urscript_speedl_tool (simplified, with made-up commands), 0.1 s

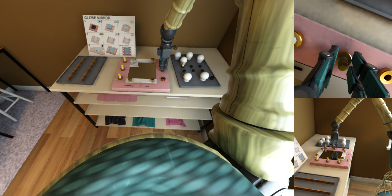R 115 456 641, -1 100 1, 8 1 -100, 28. Base. Head -19 52. Camera 520, 0 79 61, 100 0 0

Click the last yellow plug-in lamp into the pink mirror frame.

speedl(in_tool([0.005, -0.003, -0.110, 0.00, 0.00, 0.00]), a=5)
rq_move(192)
set_base([0.000, 0.000, 0.00])
set_head([0.00, 0.00])
